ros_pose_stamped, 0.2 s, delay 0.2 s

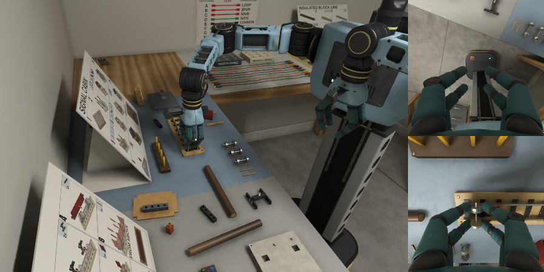R 509 -291 35, 1 -1 -100, -31 -95 1, 16, tips 19 -15 131, 19 17 131, -19 16 131, -19 -16 131. L 317 68 211, -1 0 -100, 0 -100 0, 30, tips 19 23 131, 19 -23 131, -19 -23 131, -19 23 131. Base. Camera 964 313 588, -53 -62 -58, -78 62 4
right_pose: {position: {x: 0.5095, y: -0.2911, z: 0.0353}, orientation: {x: 0.987, y: -0.159, z: 0.004, w: 0.003}}
right_gripper: {position: 0.0159}
right_thumb: {thumb_x: 0.0189, thumb_y: -0.0154, thumb_z: 0.1306}
right_index: {index_x: 0.0186, index_y: 0.0167, index_z: 0.1305}
right_middle: {middle_x: -0.0186, middle_y: 0.0165, middle_z: 0.1307}
right_ring: {ring_x: -0.0186, ring_y: -0.0160, ring_z: 0.1307}
left_pose: {position: {x: 0.3173, y: 0.0683, z: 0.2107}, orientation: {x: -1.000, y: 0.000, z: 0.003, w: 0.001}}
left_gripper: {position: 0.0297}
left_thumb: {thumb_x: 0.0186, thumb_y: 0.0231, thumb_z: 0.1310}
left_index: {index_x: 0.0186, index_y: -0.0229, index_z: 0.1312}
left_middle: {middle_x: -0.0186, middle_y: -0.0229, middle_z: 0.1312}
left_ring: {ring_x: -0.0186, ring_y: 0.0229, ring_z: 0.1312}
base: {forward: 0.0000, left: 0.0000, turn_left: 0.000}

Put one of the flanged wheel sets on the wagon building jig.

right_pose: {position: {x: 0.5095, y: -0.2916, z: 0.0321}, orientation: {x: 0.987, y: -0.159, z: 0.004, w: 0.003}}
right_gripper: {position: 0.0005}
right_thumb: {thumb_x: 0.0183, thumb_y: -0.0091, thumb_z: 0.1285}
right_index: {index_x: 0.0196, index_y: 0.0076, index_z: 0.1275}
right_middle: {middle_x: -0.0176, middle_y: 0.0083, middle_z: 0.1276}
right_ring: {ring_x: -0.0176, ring_y: -0.0080, ring_z: 0.1277}
left_pose: {position: {x: 0.3174, y: 0.0682, z: 0.2107}, orientation: {x: -1.000, y: 0.000, z: 0.003, w: 0.001}}
left_gripper: {position: 0.0302}
left_thumb: {thumb_x: 0.0186, thumb_y: 0.0226, thumb_z: 0.1311}
left_index: {index_x: 0.0186, index_y: -0.0233, index_z: 0.1313}
left_middle: {middle_x: -0.0186, middle_y: -0.0233, middle_z: 0.1313}
left_ring: {ring_x: -0.0186, ring_y: 0.0233, ring_z: 0.1313}
base: {forward: -0.0001, left: 0.0000, turn_left: 0.000}
